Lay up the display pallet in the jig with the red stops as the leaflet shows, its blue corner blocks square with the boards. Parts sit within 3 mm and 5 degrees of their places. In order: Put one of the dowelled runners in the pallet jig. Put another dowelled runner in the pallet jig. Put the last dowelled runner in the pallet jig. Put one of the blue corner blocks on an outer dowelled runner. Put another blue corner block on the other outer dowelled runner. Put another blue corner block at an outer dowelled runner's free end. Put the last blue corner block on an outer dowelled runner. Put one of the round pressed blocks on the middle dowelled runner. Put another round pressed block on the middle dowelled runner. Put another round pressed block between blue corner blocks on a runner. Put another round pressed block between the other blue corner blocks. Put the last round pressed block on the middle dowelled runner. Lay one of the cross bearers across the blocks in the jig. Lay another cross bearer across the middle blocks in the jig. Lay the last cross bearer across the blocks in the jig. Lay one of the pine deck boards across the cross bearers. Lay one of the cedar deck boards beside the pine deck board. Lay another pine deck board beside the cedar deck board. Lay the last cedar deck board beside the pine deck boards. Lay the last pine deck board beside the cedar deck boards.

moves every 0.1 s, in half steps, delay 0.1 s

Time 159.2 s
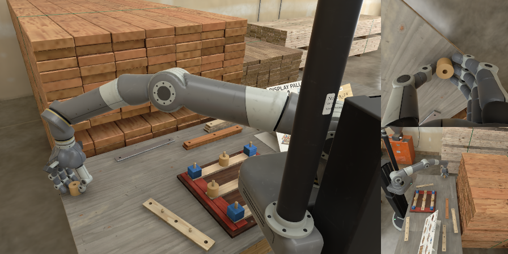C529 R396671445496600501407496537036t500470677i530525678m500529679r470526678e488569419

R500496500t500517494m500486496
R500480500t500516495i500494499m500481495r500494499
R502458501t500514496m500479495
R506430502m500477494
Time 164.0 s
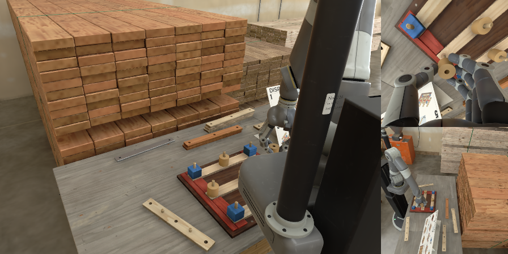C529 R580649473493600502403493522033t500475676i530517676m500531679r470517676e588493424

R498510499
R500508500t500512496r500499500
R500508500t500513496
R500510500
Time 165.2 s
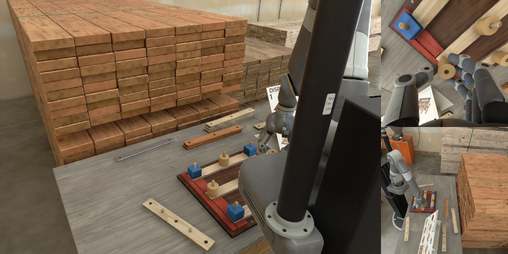C529 R580656473493600502403493522033t500475676i530516675m500531679r470516675e588496430

R500532500
R500530500498500499500
R500524500
R500518500t500512496
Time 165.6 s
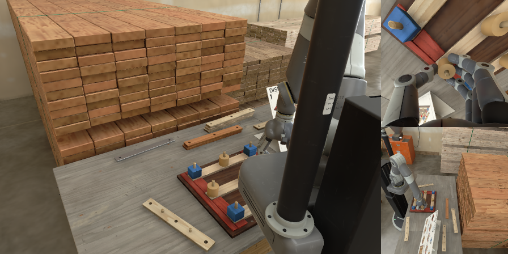C529 R580663473493600501403493522033t500475676i530516675m500531679r470516675e589501438

R501512498
R500506500
hold
R500500500
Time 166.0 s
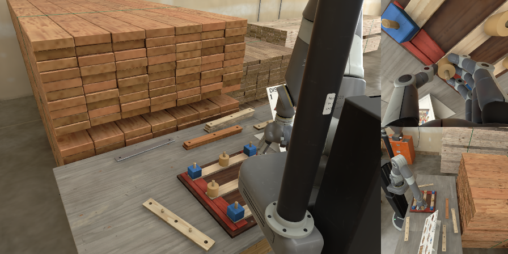C529 R580665473493600501403493522033t500475676i530516675m500531679r470516675e589503441

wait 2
Rt500506498m500489497
Rt500499500m500499500
Rt500498500i500502500m500501500r500502500
Rt500497500i500503500m500503500r500503500
Rt500497500i500505500m500504500r500505500
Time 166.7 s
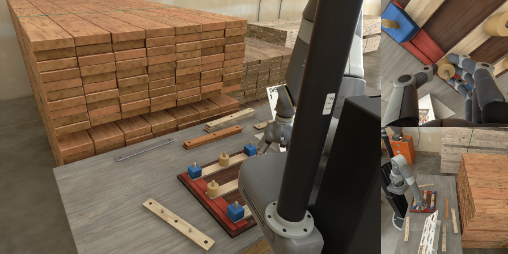C529 R580665473493600501403493522036t500473676i530516675m500532679r470516675e589503441

Rt500492500i500512501m500507499r500511501
Rt500488500i500518502m500509499r500518502
Ri500516502m500505499r500516502
Ri500511502m500501500r500511502
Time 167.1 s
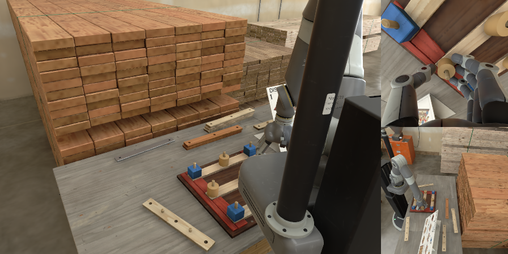C529 R580665473493600501403493522049t500466676i530526676m500538679r470526676e589503441

Ri500506501m500498500r500506501
hold
hold
R500488500
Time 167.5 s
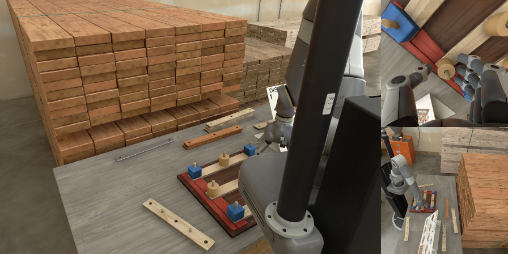C529 R580665473493600501403493522056t500460676i530538678m500539679r470538678e589503441

R500464500
R504436501
R512416501500504500500
R535418502498510496500
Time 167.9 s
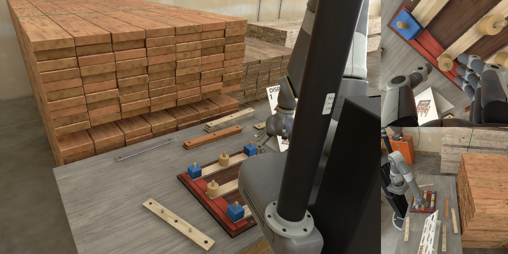C529 R581655473494600501403493523056t500460676i530538678m500539679r470538678e589498433

R567436505497520493500
R591462509496526492500
R604484510495530489500
R609498511493532488500
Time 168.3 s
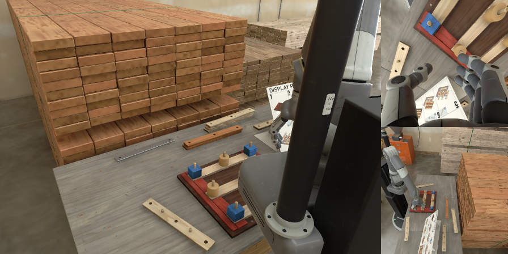C529 R597643474499600500408499538056t500460676i530538678m500539679r470538678e589491420

R609500511493532488500
R610500509493532488500
R610502509492532487500
R603514509492530487500
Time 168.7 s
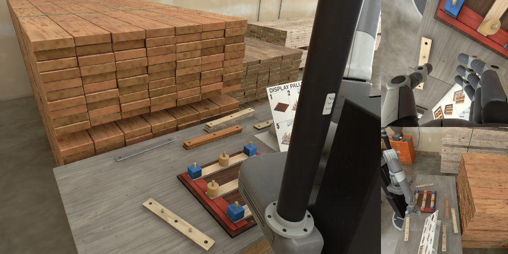C529 R621642477506600494420508560056t500460676i530538678m500539679r470538678e593494425

R593536510493526488500
R570556507496520492500
R539568503498512496500
R516566501499504497500
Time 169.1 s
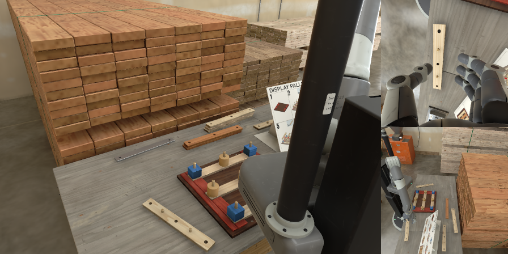C529 R639652478510599488433515572056t500459676i530538678m500539679r470538678e600502436

R504554501
R498536499
R498516499
hold
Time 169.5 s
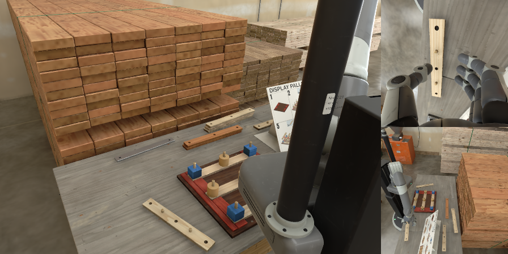C529 R640662478511599488433516573056t500460676i530538678m500539679r470538678e604509444

hold
hold
Rt500484500i500496501m500495501r500496501
Ri500490498m500489498r500490498
Rt500484500i500490498r500490498
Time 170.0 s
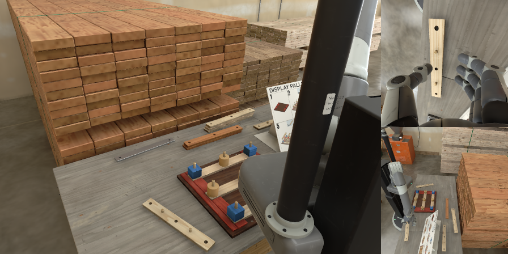C529 R640662478511599488433516573057t500458676i530538678m500538679r470538678e603509445

Rt500484499i500490498m500490498r500490498
Rt500487499i500490497m500490497r500490497
Rt500489499i500490497m500490497r500490497
Rt500492500i500490497m500490497r500490497
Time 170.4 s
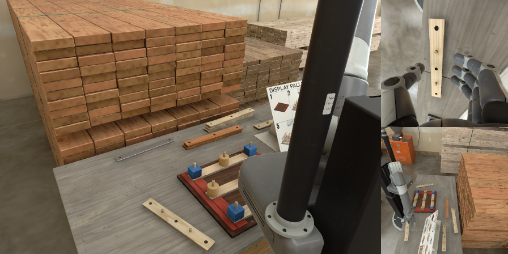C529 R640662478511599488433516573064t500438676i530526676m500526677r470526676e603509445

Rt500494500i500492498m500491497r500491498
Rt500495500i500492498m500492497r500492498
Rt500496500i500493498m500492498r500492498
Ri500493498m500493498r500492498
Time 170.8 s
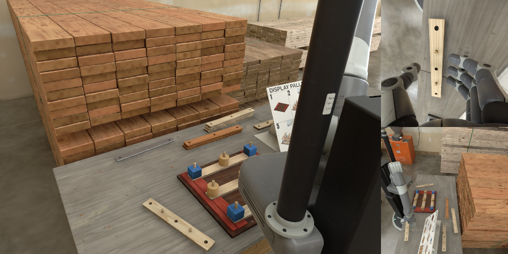C529 R640662478511599488433516573061t500431676i530515673m500515673r470515673e603509445

Ri500493498m500493498r500493498
R500504500i500493498m500493498r500493498
R500522500i500493498m500493498r500493497
R499542497500502500500i500493498m500493498r500493497
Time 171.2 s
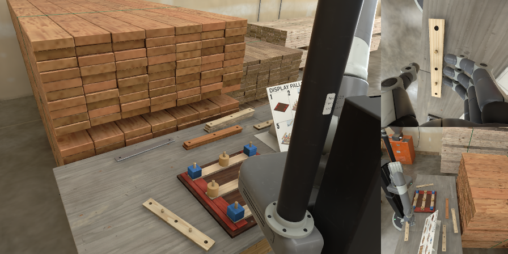C529 R640662478511599488433516573055t500428676i530507671m500506670r470506671e604509445

R499554497i500493498m500493498r500493497
R500554500i500493498m500494498r500494498
R500542500
R500528500i500497499
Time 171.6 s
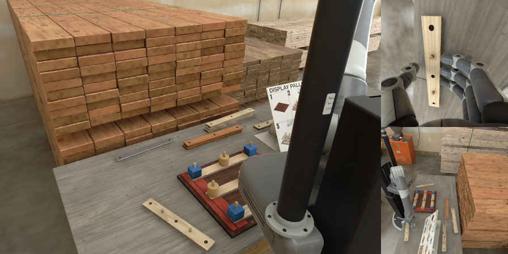C529 R640673478511599488434516573047t500428676i530499668m500498668r470499668e606516451

R500512500
hold
hold
Rt500514501
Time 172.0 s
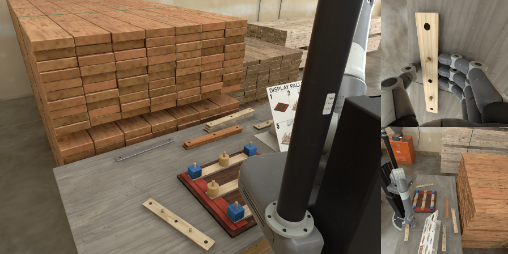C529 R640677478511599488434516573045t500428676i530496667m500496667r470496667e607519454

Rt500519502
Rt500519501
Rt500519500
Rt500519500i500498499m500498499r500498500
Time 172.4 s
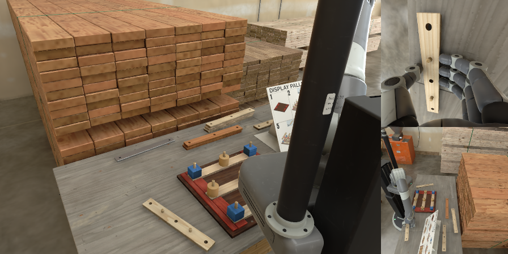C529 R640677478511599488434516573036t500438677i530497668m500497668r470497667e607519453

Rt500519499i500497498m500496498r500497499
Rt500519499i500495497m500494497r500494498
Rt500519499i500493496m500493497r500493497
Ri500491495m500492496r500492496
Rr500492495
R500504500
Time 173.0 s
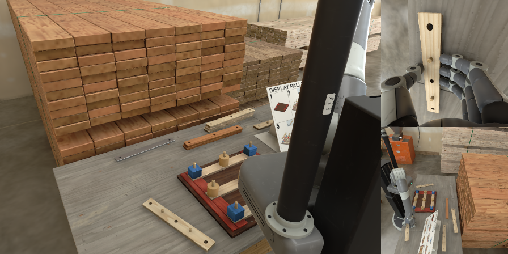C529 R640676478511599488434516573034t500441677i530498668m500498668r470498668e607519453

hold
R500500500
R500482500
R498458499
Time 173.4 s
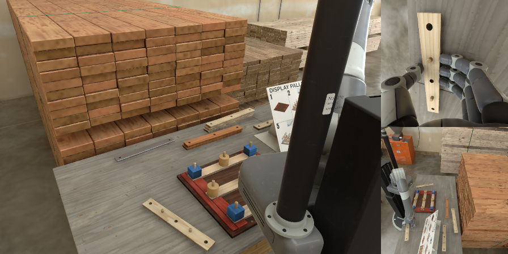C529 R640677478511599488434517573034t500440677i530497668m500497668r470497668e607519454

R497430498502502501500
R491410499500504500500
R473402494500512500500
R449406487500522500500
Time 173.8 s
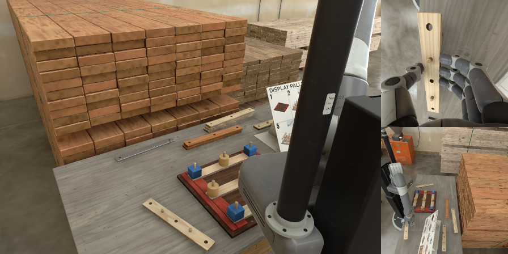C529 R639662478511599488435516574034t500440677i530497668m500497668r470497668e603509445

R421428480498532499500
R402454477498540499500
R392480475497544501500
R387494474499546502500
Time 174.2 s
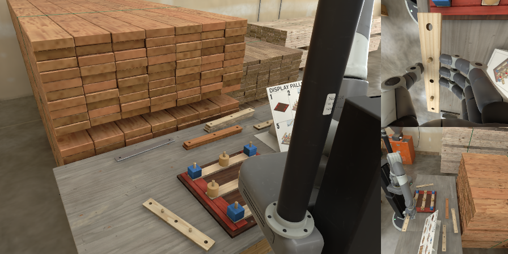C529 R623646474509599487454516588034t500440677i530497668m500497668r470497668e591497432

R388498472500548500500
R387500471500548500500
R387502471499548502500
R388500472499548502500
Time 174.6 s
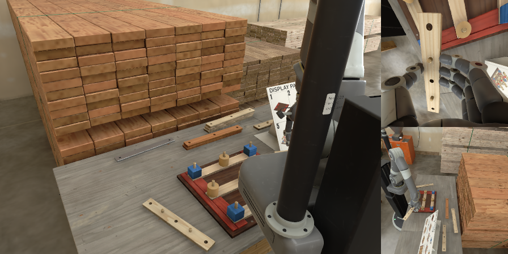C529 R598645467504599485489515598034t500440677i530497668m500497668r470497668e580494427

R388500472499548502500
R388500472499546502500
R387500471499546502500
R387500471499548502500
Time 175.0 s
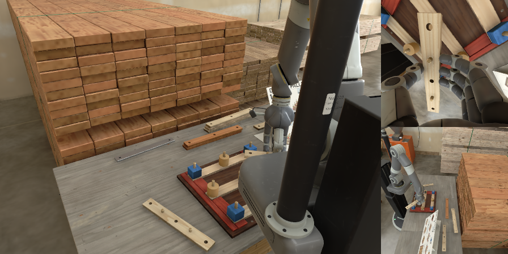C529 R573645461498599484525516596034t500440677i530497668m500497668r470497668e572492422

R387500471499548502500
R387500471501546503500
R388502472501546503500
R392504475499546502500
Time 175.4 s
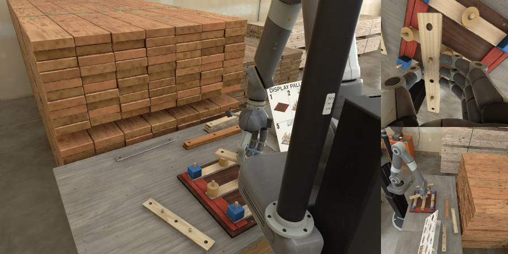C529 R548646455493599486558516580034t500440677i530497668m500497668r470497668e565491417

R402510477499542502500
R415516479499534502500
R442524485502524501500
R465528491502514501500
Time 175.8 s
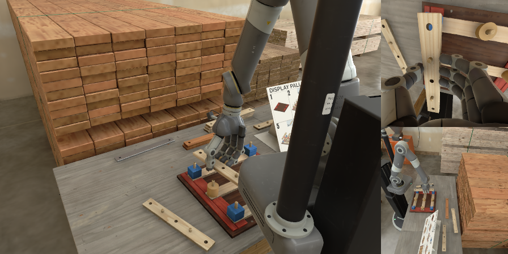C529 R526648449489599488580516558034t500440677i530497668m500497668r470497668e556492416

R482518498501506503500
R494506501
hold
hold
